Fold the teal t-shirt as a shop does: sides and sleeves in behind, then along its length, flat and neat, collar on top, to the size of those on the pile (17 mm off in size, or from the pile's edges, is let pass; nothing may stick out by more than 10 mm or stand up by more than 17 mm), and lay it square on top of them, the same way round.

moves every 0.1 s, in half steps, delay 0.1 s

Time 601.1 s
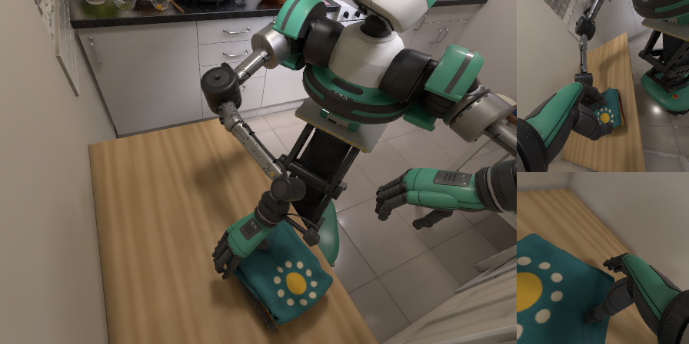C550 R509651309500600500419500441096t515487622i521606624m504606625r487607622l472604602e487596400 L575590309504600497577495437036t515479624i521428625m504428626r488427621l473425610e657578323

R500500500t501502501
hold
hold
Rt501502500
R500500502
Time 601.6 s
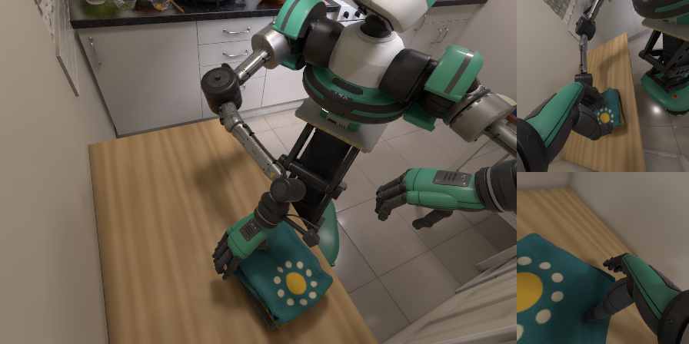C550 R509652309500600500419500441096t515487623i521606624m504606625r487607622l472604602e487596399 L575590309504600497577495437036t515479624i521428625m504428626r488427621l473425610e657578323

Rt501503500
Rt501504501
Rt501504501
Rt501505501
Rt500504501
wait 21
R500502502497500497500r500499500
R500502502492502492500t500504501i500498501m500499500r500498500l500499501
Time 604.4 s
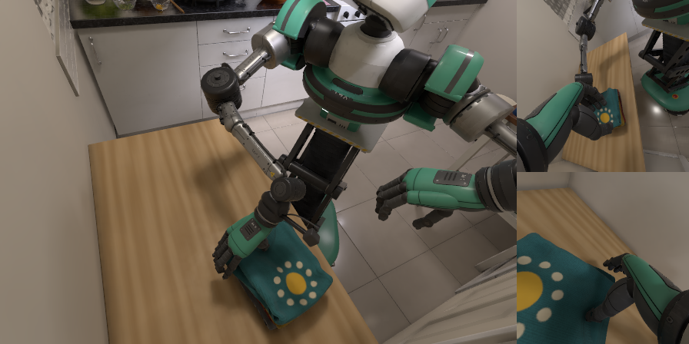C550 R509652309500600500419500441096t515490623i521606624m504606625r487607622l472604602e487596400 L575590309504600497577495437036t515479624i521428625m504428626r488427621l473425610e657578323

R499504504490502488500
R499504504490500488500t500506501i500497501m500497500r500497500l500498501
R502502502495500493500
R503502503498500498500t500505502i500496500m500497500r500498500
R503502503t500503502i500498500m500496500r500497500l500498501
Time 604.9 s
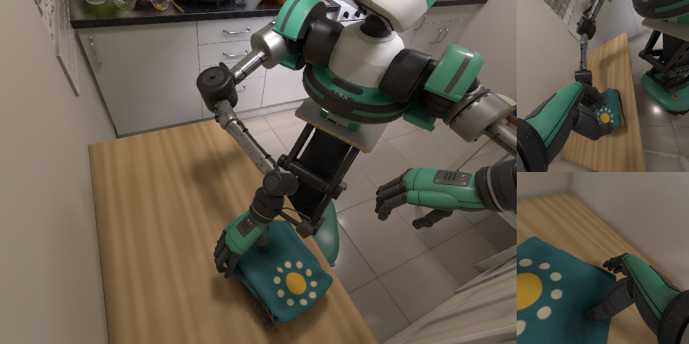C550 R509652310509599494419503442096t515492623i521603625m504603625r487603622l472602603e484598404 L575589309504600497577495437036t515479624i521428625m504428626r488427621l473425610e657578323

R503502503t500504501i500498500r500498500l500501500
R505502503t500504500m500499500r500493500l500497501
R507502504t500512501i500494501m500498500l500495503
R507502504t500522502i500489502m500495501
R505502503497500503500t501526501i500487502m500493501r500497500l500496502
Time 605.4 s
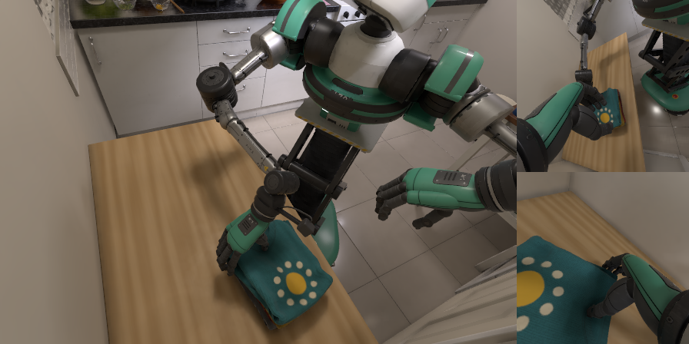C550 R511652311509599494419504442087t515497624i521598626m504599625r488596622l472599605e484599404 L575590309504600497577495437036t515479624i521428625m504428626r488427621l473425610e657578323

R502502502t501523500i500491501
Rt501519499i500495500m500496500r500498500l501498501
Rt500514498i500497499m500497499r500497500l501497501
Rt500506499i500499499r500495500l500496502
Rt500504499i500499499m500496500r500493500l500494502
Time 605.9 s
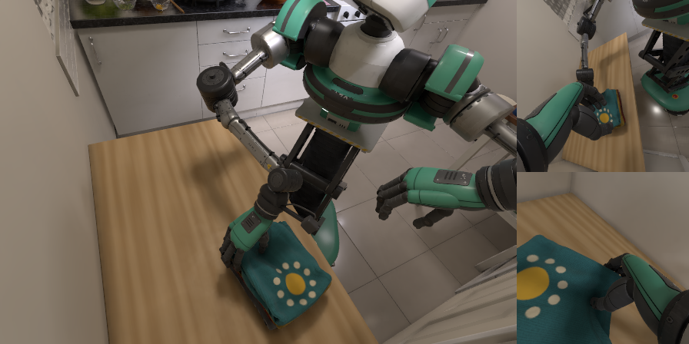C550 R512651311509599493419503441060t516514626i521585627m504592626r488593622l472595607e484599404 L575589309504600497577495437036t515479624i521428625m504428626r488427621l473425610e657578323

Rt500503499i500498499m500495500r500491500l500492501
Rt499501499i500499499
R498506500t499502499i500499499m500497500r500494500l500495500
Rt499502500m500497500l500497500
Rt499502500r500497500
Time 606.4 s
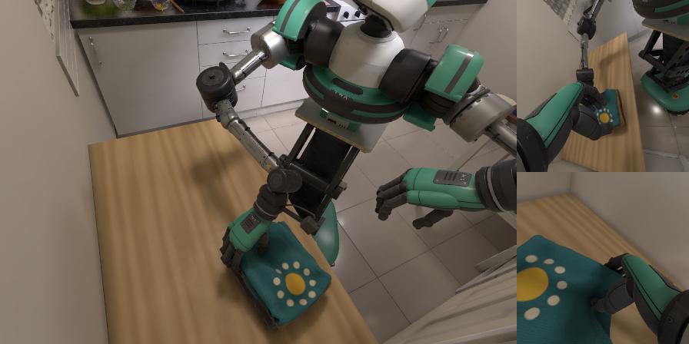C550 R511652311508599493419502441057t516513624i521582625m504587625r488581622l473583609e484599404 L575590309504600497577495437036t515479624i521428625m504428626r488427621l473425610e657578323

Rl500498500
Rt499502500
Rt499501500i500501500
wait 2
R497504497
R495502497
R491498494
R490496492
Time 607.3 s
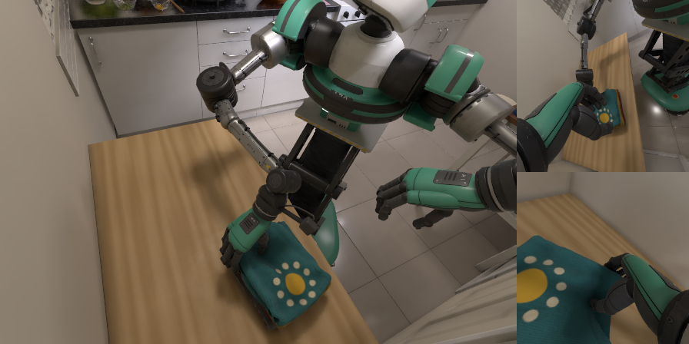C550 R511651311508599493419503441058t516511624i521583625m504585625r488579622l472581609e484599404 L575590309504600497577495437036t515479624i521428625m504428626r488427621l473425610e657578323

R488494491
R490492492t500502500
R490488492
R490486492r500499500
R490482492t500501500
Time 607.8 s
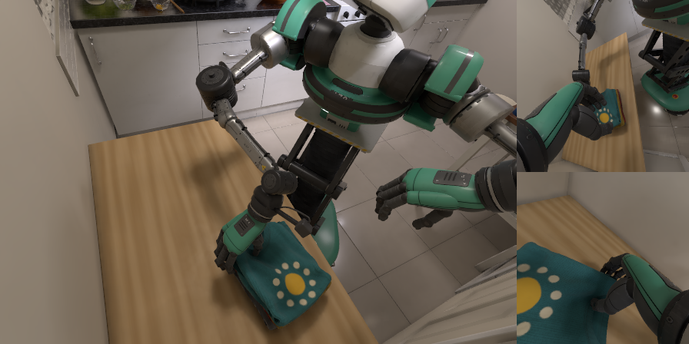C550 R508649308508599493419502442056t515512624i521583625m504584625r488579622l472581609e484598403 L575590309504600497577495437036t515479624i521428625m504428626r488427621l473425610e657578323

R491478494m500499500
R493476496t500496500i500502500m501500500r500507500l500506500
R495478497t500491500i500507500m500506500r500512500l500510499
R498486498t500487500i500511500m500511500r500515500l500511498
hold
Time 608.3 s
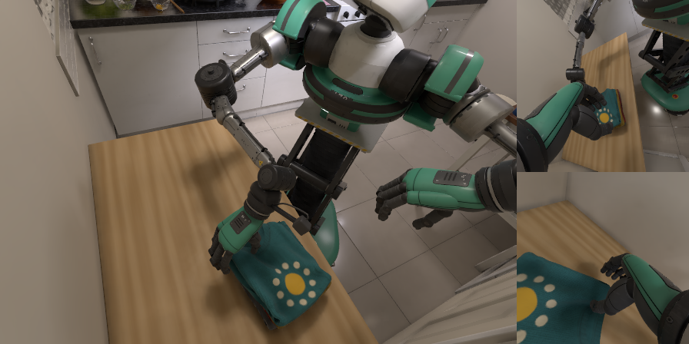C550 R506644307508599493419502442066t515507624i521588625m504588625r488587622l472589609e483595403 L575590309504600497577495437036t515479624i521428625m504428626r488427621l473425610e657578323

hold
Rm500501500
Rl500501500
hold
R507498506500498500500t500495500i500505500m500504500r500505500l500505498
R517494514500496502500l500505498
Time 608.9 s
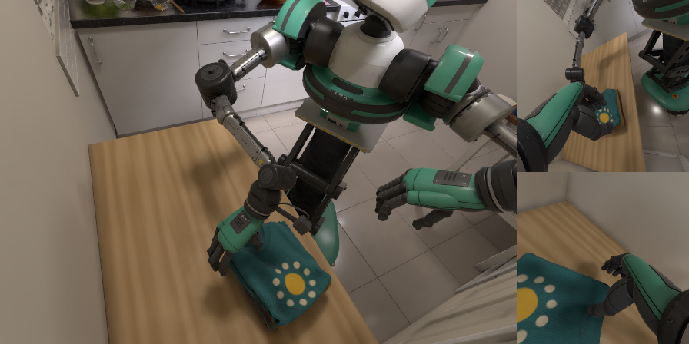C550 R506644307508599493419502441081t515499624i521594625m504595625r488595622l472594607e483595403 L575590309504600497577495437036t515479624i521428625m504428626r488427621l473425610e657578323

R524492520499494504500t500496500i500504500m500504500r500504500l500505498
R528494521497494505500t500496500i500502501m500505500r500505500l500504498
R528496521497494503500t500496499i500502500m500505500r500505500l500504498
R528496521499494504500t500496499i500504499m500505500r500505500l500504498
R526496520499494504500t500496499i500504499m500504500r500504500l500503498
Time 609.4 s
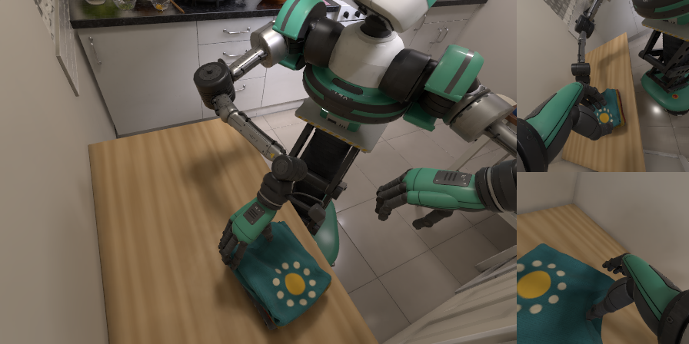C550 R513643312505600491422498437096t515491624i521600626m504603625r488604622l472602604e482596404 L575590309504600497577495437036t515479624i521428625m504428626r488427621l473425610e657578323

R528498521500494502500
R530500523500494502500
R532500523500492502500e498498502
R534502524500492502500e498496500
R533502526502494502500
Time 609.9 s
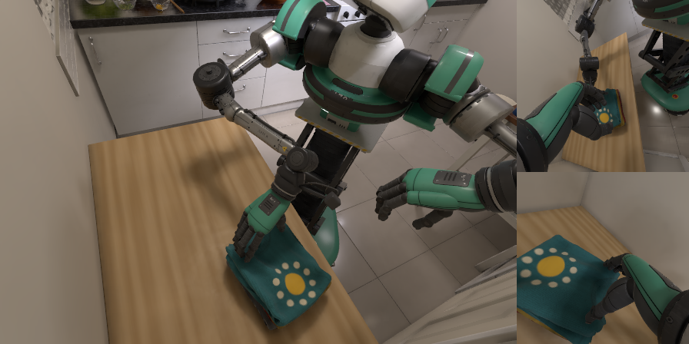C550 R521642318503600491426496432096t515487623i521606624m504606625r487607622l473602604e481597405 L575590309504600497577495437036t515479624i521428625m504428626r488427621l473425610e657578323

R533504526502494502500
R532506523500492502500
R526508520500494502500
R519508515500496502500
R512510509
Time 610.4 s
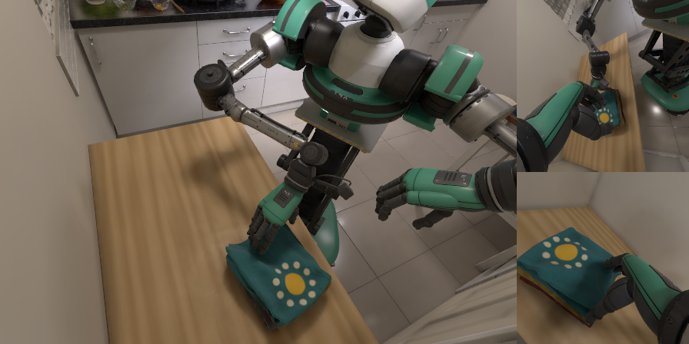C550 R528644324501600491430494429096t515487623i521606624m504606625r487607622l473602604e482598405 L575590309504600497577495437036t515479624i521428625m504428626r488427621l473425610e657578323

R505514503
R502518500
R500520500
R500518500
hold
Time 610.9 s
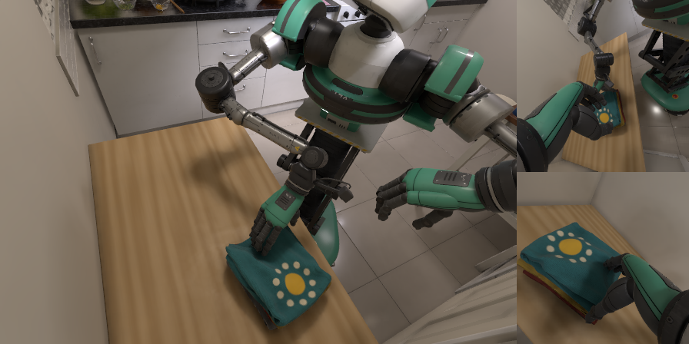C550 R529648324501600491431494428096t515487623i521606624m504606625r487607622l473602604e483600405 L575590309504600497577495437036t515479624i521428625m504428626r488427621l473425610e657578323

hold
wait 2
R500502500
R500504500
R500508500
R500508500
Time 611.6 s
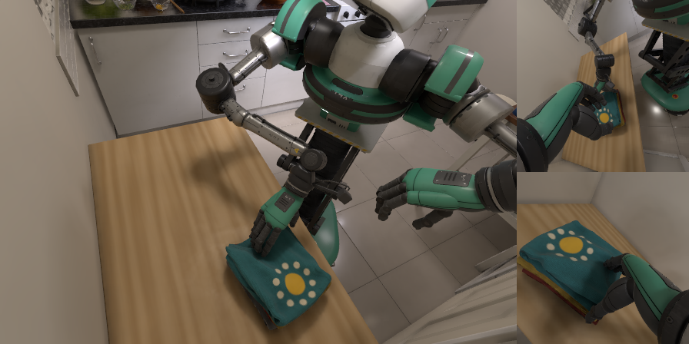C550 R529650324501600491431494428096t515487623i521606624m504606625r487607622l473602604e483601406 L575590309504600497577495437036t515479624i521428625m504428626r488427621l473425610e657578323

R500508500500500502500
R500506500
R500508502
R500508502
R500508502
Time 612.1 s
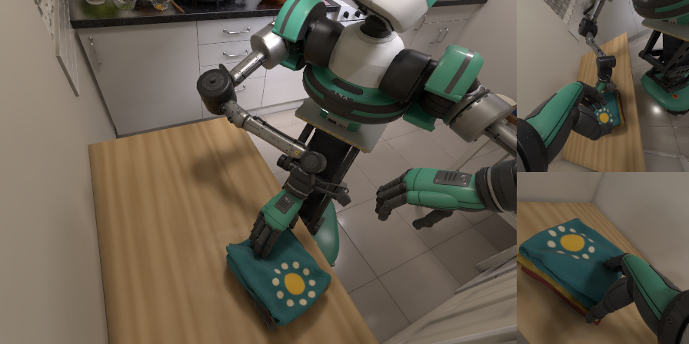C550 R529652324500600490431493428096t515487623i521606624m504606625r487607622l473602604e483601406 L575590309504600497577495437036t515479624i521428625m504428626r488427621l473425610e657578323

R500498500
hold
hold
hold
hold
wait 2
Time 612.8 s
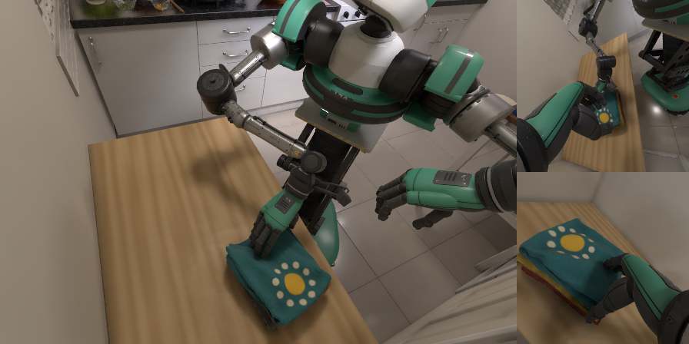C550 R530652324500600490431493428096t515487623i521606624m504606625r487607622l473602604e483602406 L575590309504600497577495437036t515479624i521428625m504428626r488427621l473425610e657578323

R500504500498500502500
R500506502495500503500t500502501i500498501m500498500r500498500l499502499
R500504502496500501500m500498500
Rt500503501i500496501m500497500r500498500l499500500
R500502500500500500500t500506502i500496501m500496500r500494500l500497502
Rt500513503i500494501m500494500r500493500l500496502
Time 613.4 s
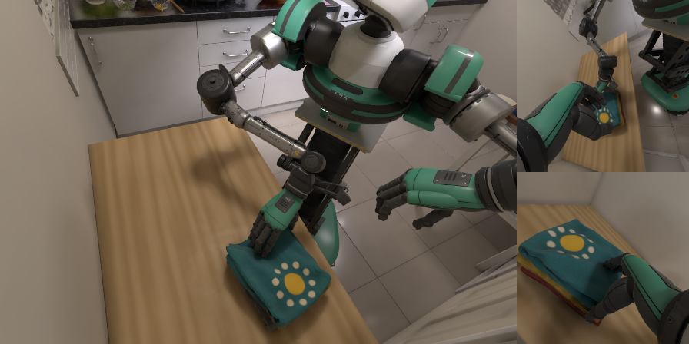C550 R529652324498599487431490428096t515489623i521603625m504605625r488605622l472602604e483602406 L575590309504600497577495437036t515479624i521428625m504428626r488427621l473425610e657578323

Rt500509502i500499500m500496500
R500502500500500500500i499500500r500497500
Rt500508502i499500500m500498501l500499501
Rt500510502i500499500m500497501
Rt500511502i500498500r500499500
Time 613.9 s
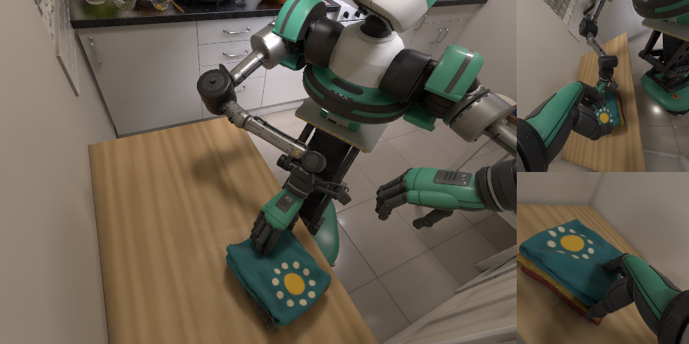C550 R530652324498599487431489428092t515493625i521598627m504601625r488597622l472598606e483602406 L575590309504600497577495437036t515479624i521428625m504428626r488427621l473425610e657578323

Rt500512502i500497500m500497500
Rt500511502
Rt500510502i500499500m500498500
Rt500505501i500502500
Rt500499500i500504499m500501500
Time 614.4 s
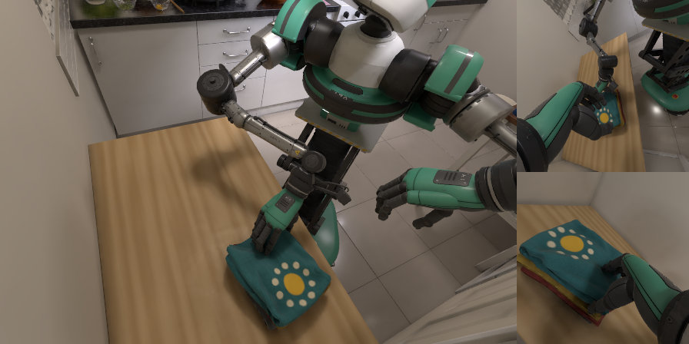C550 R529652324498599487431489428080t515501626i520593628m504598625r488596622l472596607e483602406 L575590309504600497577495437036t515479624i521428625m504428626r488427621l473425610e657578323

hold
Rt501500500
Rt500502500m500499500
Rt500503500i500502499
R500502500502500498500t500504500i500501499
R500502500505500497500t500499500i500503499m499500500l500501500
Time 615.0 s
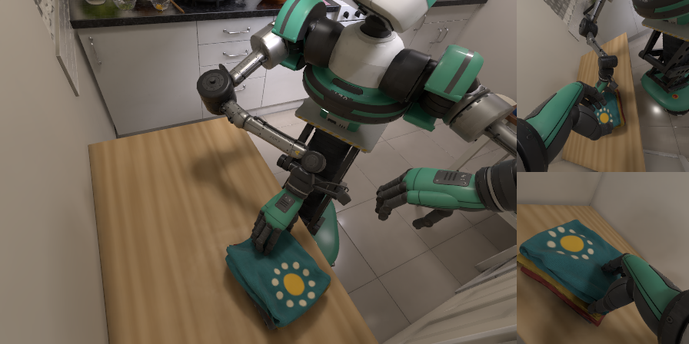C550 R529652324498599487431489428080t515501626i521594628m504598625r488596622l472596607e483602406 L575590309504600497577495437036t515479624i521428625m504428626r488427621l473425610e657578323

R502500500505500497500t501500500r500499500
R505502503505500497500t500498500i500504499
R505502505t500498499
R507502506t500498499
R507502506t500501500
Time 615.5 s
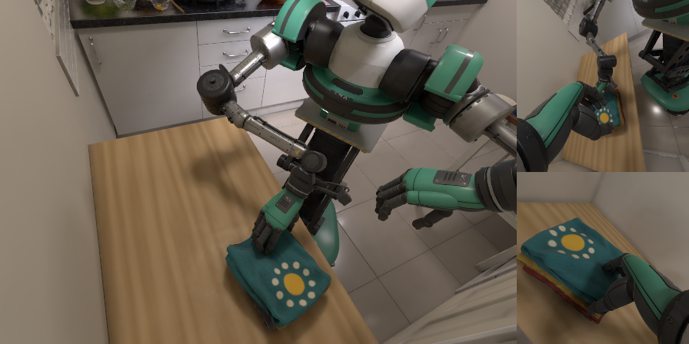C550 R530652325500599490431493428083t515500626i520597627m503599625r488596622l472596606e483602406 L575590309504600497577495437036t515479624i521428625m504428626r488427621l473425610e657578323

R507504506t500499500m501499500
Rt500493499i501506498m501502500r500506500l500504498
R503502503i501506498
Ri501506498
Ri501506497
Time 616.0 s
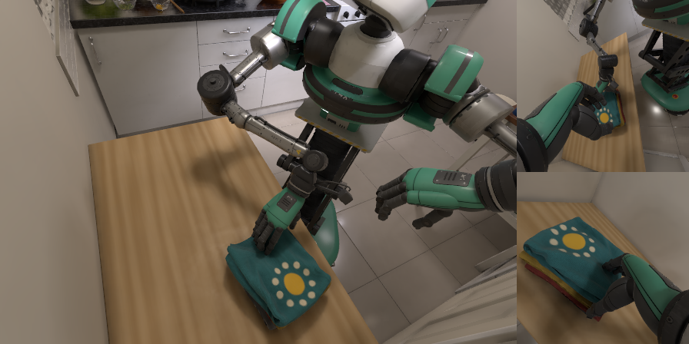C550 R531652325500599490431493428092t515493625i521600626m504602625r488601622l472600605e484602406 L575590309504600497577495437036t515479624i521428625m504428626r488427621l473425610e657578323

Ri501505497
R500500500500500500500i501505497
Ri501506496
Ri501508496
Ri500505496m500499500
Rm500498500
Ri499496502
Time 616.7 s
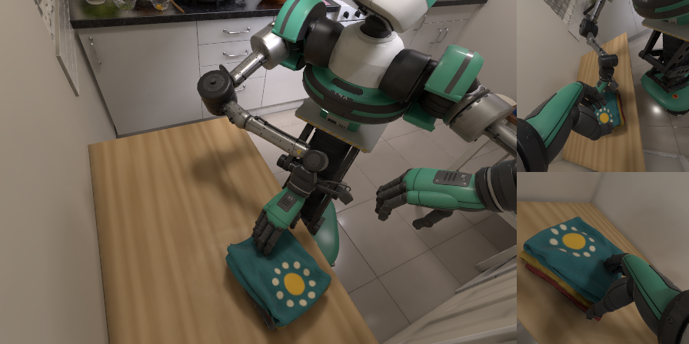C550 R531652325500599490431492428096t515493624i522608622m504602625r488601622l472600604e484602406 L575590309504600497577495437036t515479624i521428625m504428626r488427621l473425610e657578323

Ri499493504
hold
hold
Ri500497501m500499501
Ri500497501
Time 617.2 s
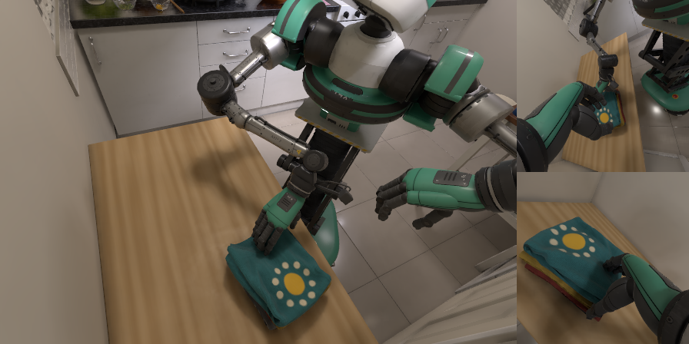C550 R531652325500599490431492428094t515493625i521602625m504601625r488601622l472600604e484602406 L575590309504600497577495437036t515479624i521428625m504428626r488427621l473425610e657578323

hold
Rm500498500
Ri500498501
hold
Ri501498500
R500500500t500499500m500499500l500501500
R500492500m501500500
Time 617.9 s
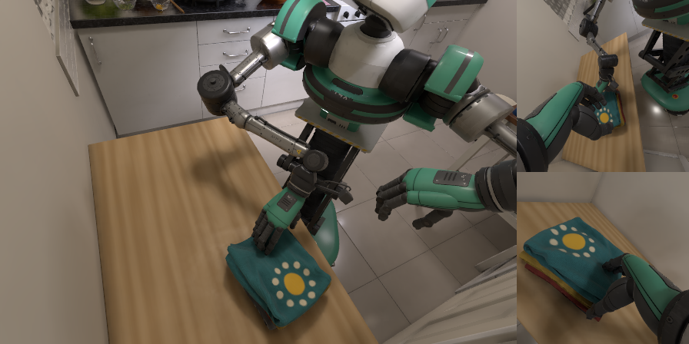C550 R531652325500599490431492428092t515493625i521599626m504601625r488601622l472600604e484602406 L575590309504600497577495437036t515479624i521428625m504428626r488427621l473425610e657578323

R500482500t500499500i500503499m500501500r500501500l500501499
R500478500i500505498m500502500
R498476500t500499500i500507498m500503500r500502500l500503499
R498478500t500499500m500502500
R497478497t500498499i500506498m500502500r500502500l500504498
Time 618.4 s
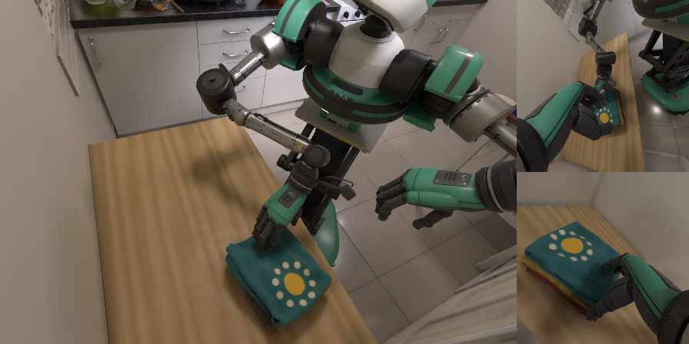C550 R531647325500600490431493428095t515491624i521599626m504603625r488603622l472601604e483601406 L575590309504600497577495437036t515479624i521428625m504428626r488427621l473425610e657578323

R488478489503502497500l500502499
R476478478506502493500i500504499m500502500r500502500
R463480465511504488500t500498500i500505499m500502500l500501500
R453480455514506483500t500499500i500503499m500500499r500500499l500499500e498480491
R450484450515506481500t500499500i500503499m500501500r500501500l500501499
